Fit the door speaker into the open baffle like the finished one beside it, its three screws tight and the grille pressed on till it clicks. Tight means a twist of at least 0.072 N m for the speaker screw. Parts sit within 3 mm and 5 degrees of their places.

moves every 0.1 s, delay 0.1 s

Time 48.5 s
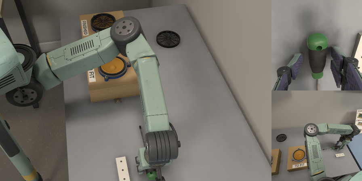C550 R511711353495596527402500482052e495643424

hold
R500500500
R500500500500500500466
R500500500
hold
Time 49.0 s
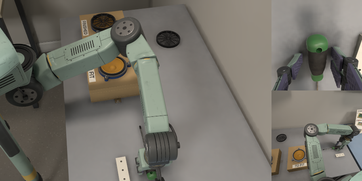C550 R511711352495596527402500482044e495643423

hold
hold
hold
hold
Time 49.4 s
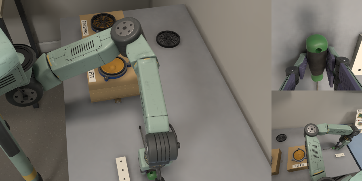C550 R511711352495596527402500482033e495643423

hold
R500495500
R500490501
R498481503499500500500
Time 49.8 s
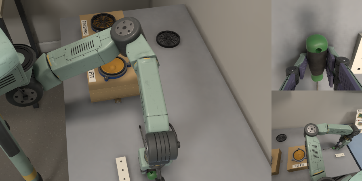C550 R511709353495596527402500482033e494642424

R496475506498500500500
R489472516494500499500
R482474527489500498500
R477475535486499497500
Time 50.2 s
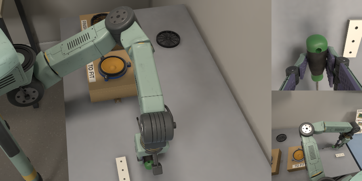C550 R507698360497598518402501482032e488637437

R474476539484499497500
R472477541483500498500
R472478541484500498500e450525564
R476485538487499498500
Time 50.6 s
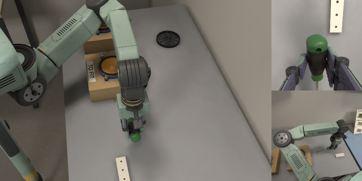C550 R495687377502600492402501481032e468643467

R481493534491499499500
R487495531495500500500
R492492527500500501500
R494483525503500501500
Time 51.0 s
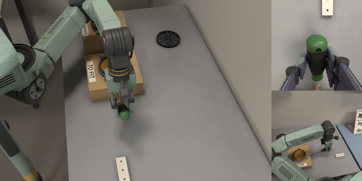C550 R489684390504598483402501480033e452651480

R494475525505500502500e480480504
R494472526505500502500e475471502
R494473527505500502500e477478502
R494476530506500501500e480487503
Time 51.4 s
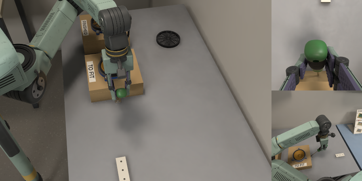C550 R487672402502599489402500480031e442643482

R494480532506500501500e475485503
R493482533505500501500e468481502
R492485533505500501500e471487502
R494489529505500501500e475490501
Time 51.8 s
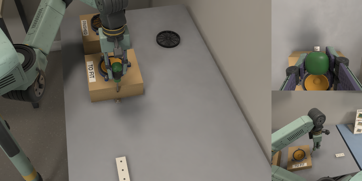C550 R484664417501600496402501480032e430638484

R495493524504500501500e476487499
R497496515503500501500e484489498
R498498508503500501500
R500497503
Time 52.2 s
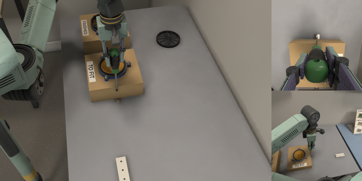C550 R483662423500600500402500480032e423634484

R500493499
R500486497
R501479496500499500500
R500476497499493500500
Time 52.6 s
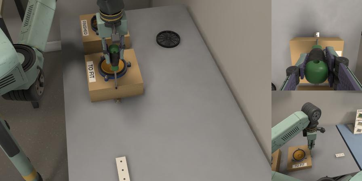C550 R483657422500600501402500480031e424631482

R499478500500485500500
R497485503500472500500e486484493
R496493504500459500500
R495498505500451499500e475483491
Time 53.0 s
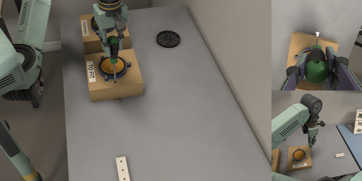C550 R481650423500600500424500435031e418622478

R495499504500448499500e484494496
R495499504500446500500e488497498
R495500505500446500500e491499500
R495500504500448500500e491499500
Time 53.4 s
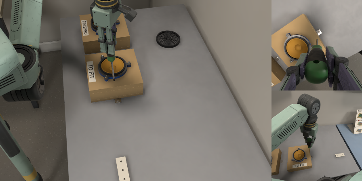C550 R479650425500600500485500401031e412620477

R494500505500448500500e491501500
R494500505500447500500e493502501
R495500505500446500500e490499499
R495500504500446500500e490498498
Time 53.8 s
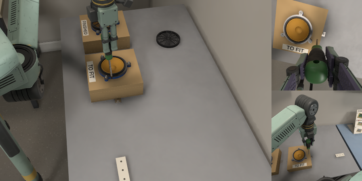C550 R477650427500600500560500420031e408620476

R495499504500447500500e492500500
R495499505500447500500e491499499
R495500505500448500500e490499498
R495500504500450500500e493501500
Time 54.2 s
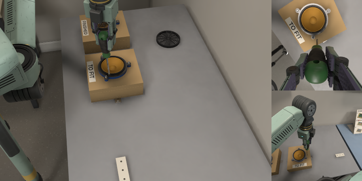C550 R475650429500600501600500497031e404620476

R495499504500452500500e488495495
R496500503500464501500
R497500501499477500500
R500499500500489500500
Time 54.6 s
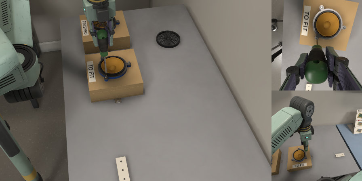C550 R473650430500600500591500541031e398617473

R500500501500497500500
hold
hold
R499502500500500500500
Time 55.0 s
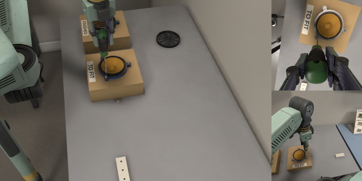C550 R473650431500600500590500544031e398616472

R498504500
R498504501
R499504501
R500504500
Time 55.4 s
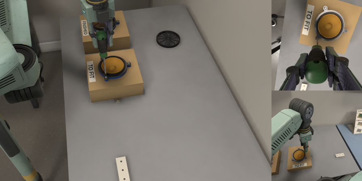C550 R473652431500600500590500544031e397617473

R500504500500503500500
R499503501500523500500
R499503502500545500500e524532525
R500503502500555500500
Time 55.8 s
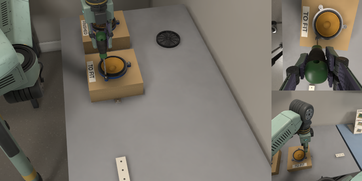C550 R472652431500600500599500512031e402623478

R500502502500557500500e528531520
R500502501500557500500e513515509
R500502501500558500500e502505503
R500502501500556500500e501504502
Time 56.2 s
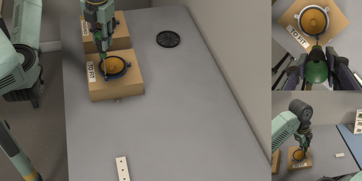C550 R472652432500600500574500432031e409631483

R500502501500557500500e500503502
R500502501500556500500e498500500
R501502501500558500500e500502501
R501502501500557500500e502502501
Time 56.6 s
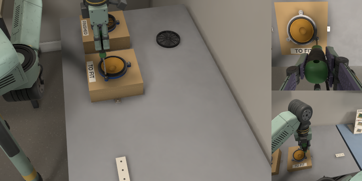C550 R472652432500600500497500400031e409632483

R501502501500557500500e499500500
R501503500500558500500e497497498
R501503500500557500500e501501500
R501502500500557500500e502502501
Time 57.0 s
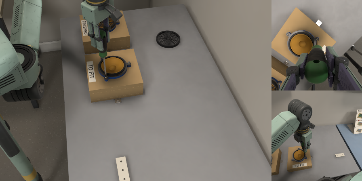C550 R473652432500600500416500446031e409631483

R501502500500557500500e500500500
R501503500500557500500e502501500
R501503499500556500500e502501500
R501502499500557500500e500500500
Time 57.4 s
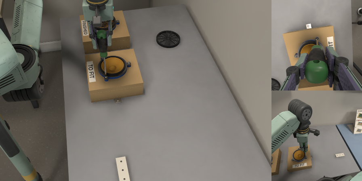C550 R473653432500600500402500518031e410632483

R501502499500556500500e502501501
R500502499500556500500e502501501
R500503499500558500500e500501500
R500502499500558500500e501502501
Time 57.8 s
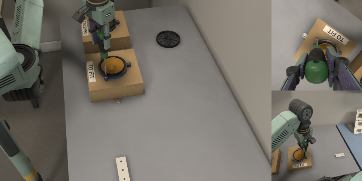C550 R473653431500600500448500586031e410632483

R500502499500553500500e499500500
R500502500500533500500e497498499
R500502500500512500500
hold
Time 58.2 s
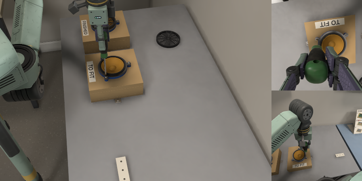C550 R473653431500600500497500600031e410631483

hold
R500498500500496500500
R500495500500489500500
R500495500500471500500e481478487
R500497500500453500500e470469479
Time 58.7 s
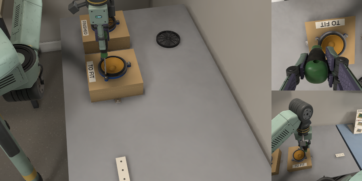C550 R473651431500600500484500599031e406626480

R500499501500444500500e479478484
R500500501500442500500e493494495
R501500501500443500500e501502501
R500500501500442500500e498500499
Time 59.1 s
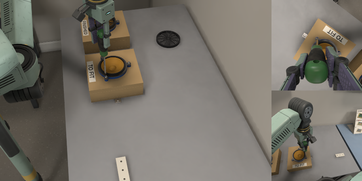C550 R473651432500600500416500554031e401621476

R499500501500442500500e497499499
R499500501500443500500e499500501
R500500501500442500500e501502502
R499500500500441500500e500501501
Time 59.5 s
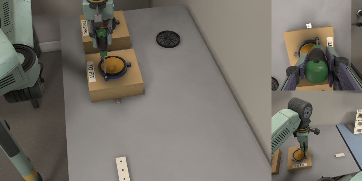C550 R473651432500600500404500471031e400621476

R499500500500441500500e497498498
R499500500500442500500e497498498
R499500500500442500500e500501500
R499500500500442500500e502502501
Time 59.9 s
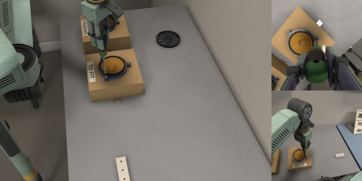C550 R472651432500600500473500404031e399621476

R499500499500443500500e499499499
R499500499500442500500e498497498
R500500499500441500500e500499499
R500500499500441500500e502501501
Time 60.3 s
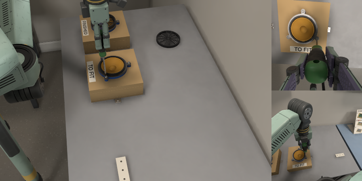C550 R472651432500600500546500411031e399620476

R500500499500442500500e502501501
R500499499500443500500e502501501
R500500499500443500500e502502501
R501500499500447500500e501501501
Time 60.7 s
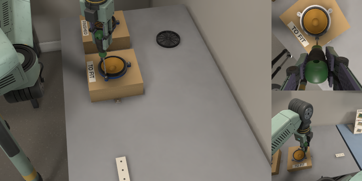C550 R472651431500600500599500490031e400621476

R500503500500466500500
R500505500500492500500e500503503
R500504500499522500500e514518514
R500502501500547500500e523525518
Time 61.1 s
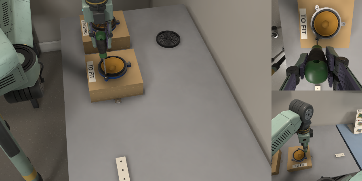C550 R472652431500600500599500514031e402623478

R500501502500558500500
R500501501500559500500e518520512
R501501501500559500500e504505503
R501501501500560500500e497499499
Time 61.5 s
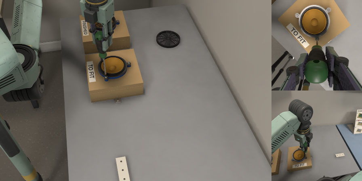C550 R472653432500600500569500427031e409631483

R501501501500560500500e501503501
R501501501500559500500e502504502
R501501500500558500500e500501501
R500501500500559500500e499499500
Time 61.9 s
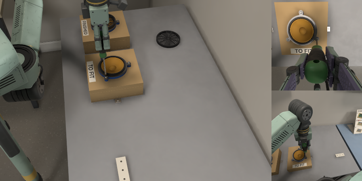C550 R473653432500600500496500400031e410632483

R501501500500558500500e498499500
R501501500500558500500e501501501
R501501500500559500500e503503501
R501501500500558500500e501501500
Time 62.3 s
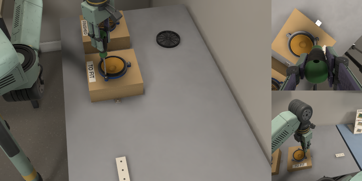C550 R473653432500600500414500449031e410632483

R501501500500558500500e499498499
R500501499500559500500e498497499
R500501499500560500500e498498499
R500501499500560500500e502502501
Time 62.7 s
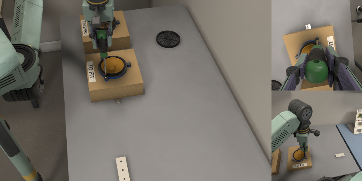C550 R473653432500600500403500523031e410631483

R500501499500559500500e503503501
R500501499500559500500e501500500
R500501500500559500500e499499500
R500501500500555500500e499500500
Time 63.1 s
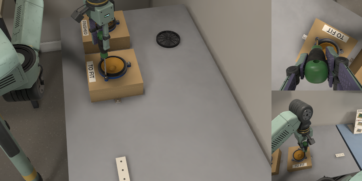C550 R473653431500600500456500590031e410632483

R500501500500535500500e500501500
R500501500500513500500
hold
hold
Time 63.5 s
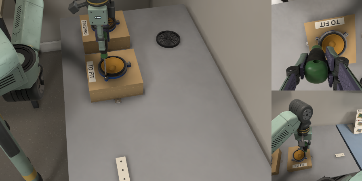C550 R473653431500600500498500600031e411632483

R500498500500496500500
R500495499500488500500
R500495499501470500500
R500497500501452500500e470468480
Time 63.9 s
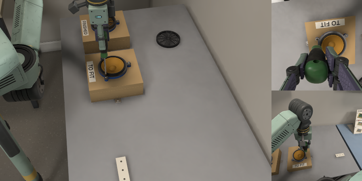C550 R473651431500600500476500597031e407627481

R500499501500443500500e475475482
R500500501499441499500e487489491
R501500501500443499500e497499499
R500500501500443500500e501501501
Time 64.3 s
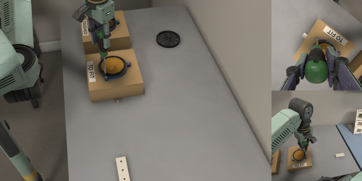C550 R473651431500600500415500553031e400620476

R500500501500444500500e502503502
R500500501500442500500e499499499
R500500501500441500500e498498498
R499500500500443500500e499500500
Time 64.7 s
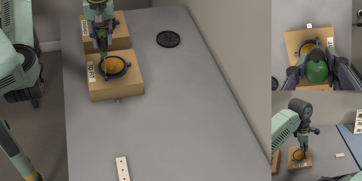C550 R473651432500600500405500470031e400620476

R499500500500443500500e501502502
R499500501500442500500e500501501
R499500500500442500500e497498498
R499500500500443500500e498498498
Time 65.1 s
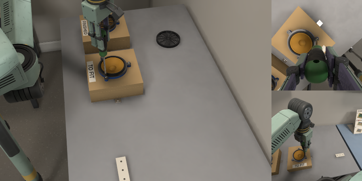C550 R473652432500600500461500408031e399620476

R500499500500441500500e500500500
R500500500500442500500e501503502
R499500499500443500500e502503502
R499500499500442500500e498499499
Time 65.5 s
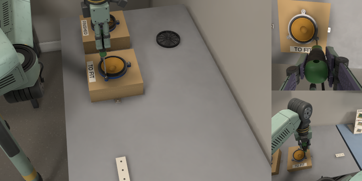C550 R472652432500600500556500417031e400621476

R500500499500442500500e498497498
R500500499500442500500e500499500
R500500499500442500500e501501501
R500500499500446500500e503503502
